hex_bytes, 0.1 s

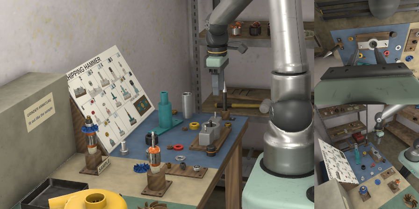R 169 580 1668, 0 100 0, -36 0 -93, 46. Camera 757, -2 35 94, 100 7 0

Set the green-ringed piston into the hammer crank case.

74A8D3883800800800944
